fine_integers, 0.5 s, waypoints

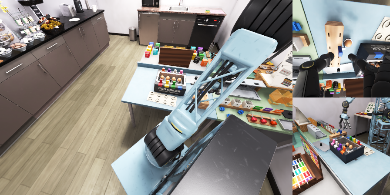R 143 -628 926, 24 -16 -96, 79 61 10, 42, tips 0 -34 176, 30 125 157, 0 32 178, -30 124 158. Camera -2 153 1583, 48 -41 -77, -65 -76 0
14263,-62810,92608,12689,25467,-562,4221,0,-3373,17611,3034,12507,15661,0,3178,17837,-3035,12369,15797

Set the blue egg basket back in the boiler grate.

15128,-63882,91792,13681,27094,986,2283,0,-2339,17607,3034,12539,15684,0,2106,17839,-3034,12515,15725
